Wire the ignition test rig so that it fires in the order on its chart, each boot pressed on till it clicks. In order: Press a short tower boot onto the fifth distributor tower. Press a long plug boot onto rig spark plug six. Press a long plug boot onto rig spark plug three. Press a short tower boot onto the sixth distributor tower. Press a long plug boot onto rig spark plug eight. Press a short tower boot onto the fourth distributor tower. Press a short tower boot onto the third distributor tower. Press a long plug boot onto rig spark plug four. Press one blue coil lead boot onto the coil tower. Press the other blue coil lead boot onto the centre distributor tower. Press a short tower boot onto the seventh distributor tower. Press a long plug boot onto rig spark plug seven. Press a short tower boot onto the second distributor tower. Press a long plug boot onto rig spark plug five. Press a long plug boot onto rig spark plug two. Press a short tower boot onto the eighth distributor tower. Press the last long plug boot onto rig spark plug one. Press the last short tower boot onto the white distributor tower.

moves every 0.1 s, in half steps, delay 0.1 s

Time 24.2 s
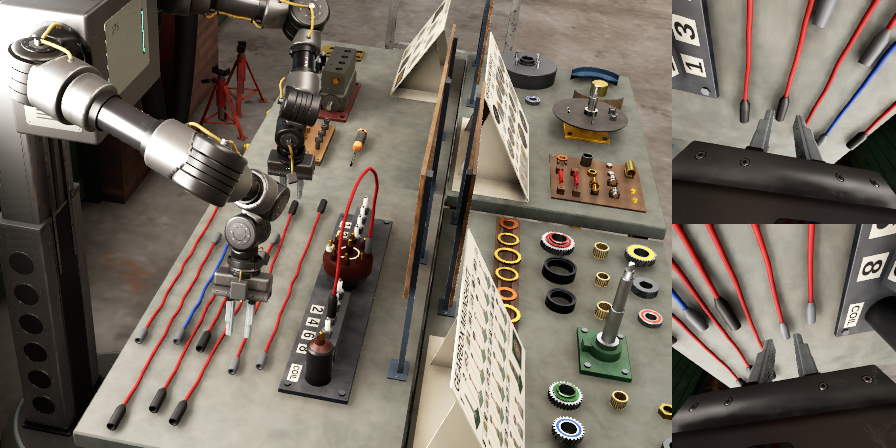C533 R472791583495594466599500486026e461685564 L492790721504597525401500515028e495683748

R499520494 L499522506
R498540486500502502500 L501544512
R496550481 L500554516
R498546484498502500500 L502548514e489540509
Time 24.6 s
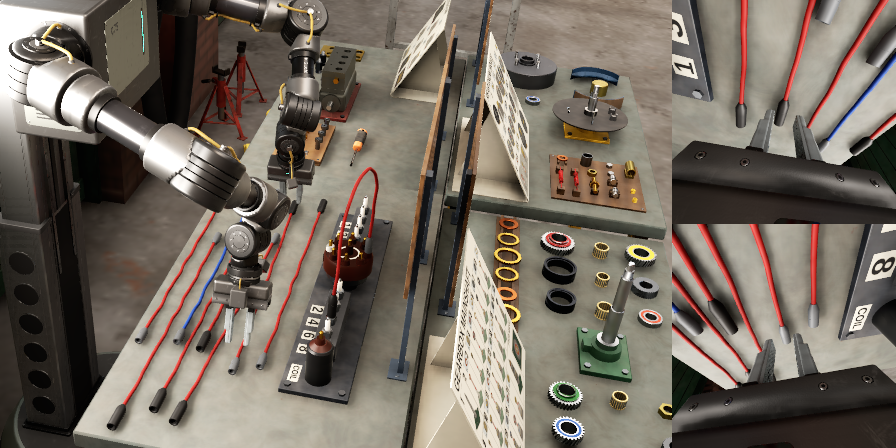C533 R471796582494594466599501485026e460688565 L492796722504597525401500515028e494687749

R498542486 L501544512e486542515
R497536488 L501538512e486538513
R497526492 L501526508e491524505
R497518494 L502518504e496514502
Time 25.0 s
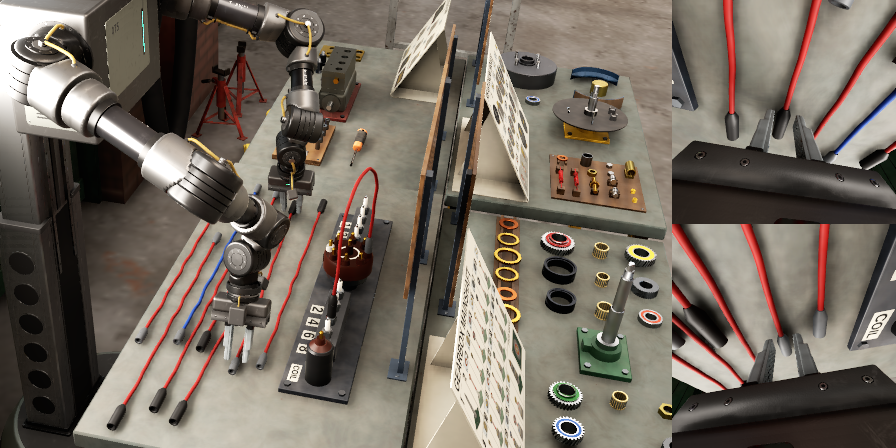C533 R471804579494594465599500485026e458694565 L492805725504597525401500515028e492694751

L500510502e498508500
Le498504500
hold
R500500500500500500474 L500498500500502500472
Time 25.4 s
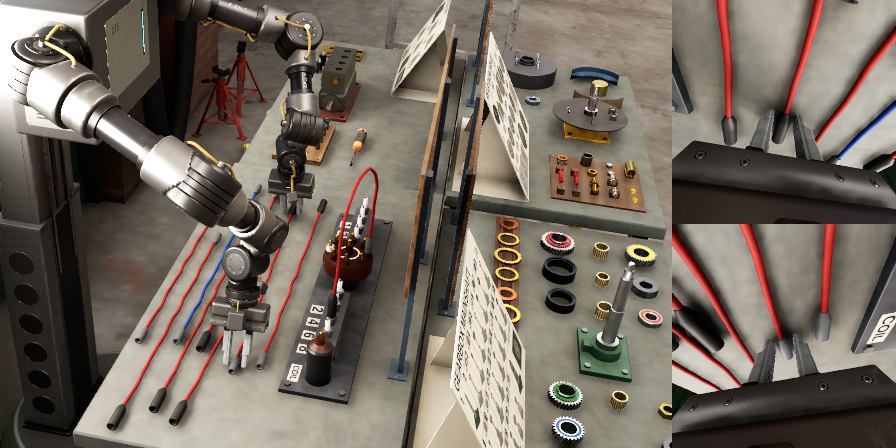C533 R471806578494594466599500485026e458695565 L493806725504597525401500515028e491696751

L498500500
L500500500
hold
hold
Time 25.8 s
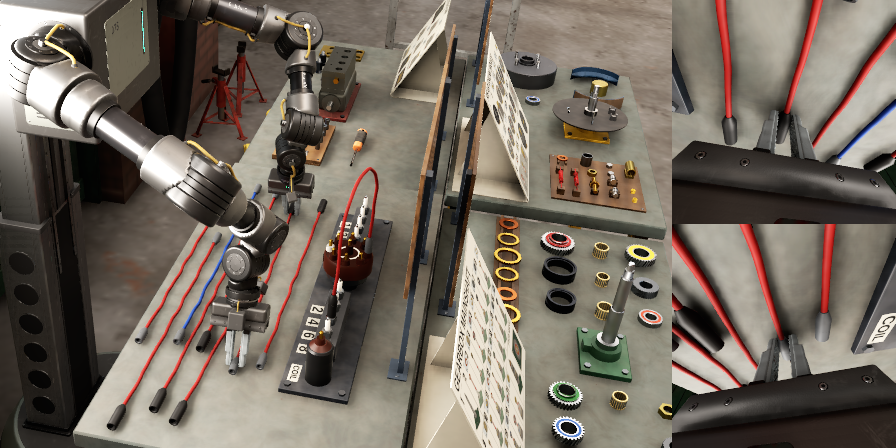C533 R471806578494594466599500485015e458695565 L492806725504597525401500516017e491696751

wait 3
R501464506506504497500 L500464498494496497500
R505430513513508491500 L502430498487490492500
R510420521522516480500 L508422499473482487500
R511434529531522473500 L512438503464474482500
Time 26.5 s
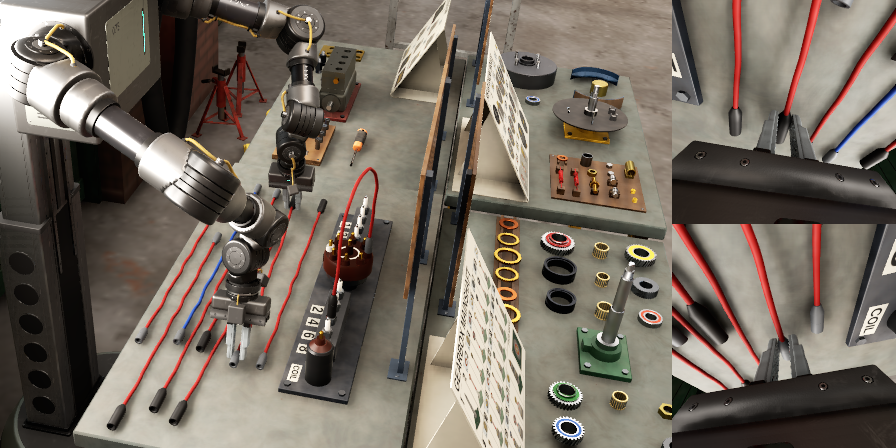C533 R471799579496595470598498482015e457690561 L493800725506597522401503513017e491692756

R514444536538524470500 L515448506456470477500
R518448538538524470500e443470423 L517452506454470477500
R518452538538524468500e436480426 L517456506454472477500
R518452538538524468500 L520456504454472477500
